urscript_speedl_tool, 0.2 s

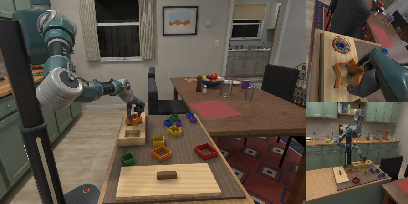R -106 398 874, 0 100 0, 55 0 83, 35, tips 16 13 124, 15 81 125, 7 45 63, -10 43 56, -22 41 51. Base. Camera 492, -1 34 94, 100 2 0

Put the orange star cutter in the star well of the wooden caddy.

speedl(in_tool([-0.008, 0.010, 0.005, 0.00, 0.02, -0.02]), a=5)
rq_move(204)
set_thumb([0.000, 0.000, 0.000])
set_index([0.000, 0.000, 0.000])
set_middle([0.000, 0.000, 0.000])
set_ring([0.000, 0.000, 0.000])
set_little([0.000, 0.000, 0.000])
set_base([0.000, 0.000, 0.00])
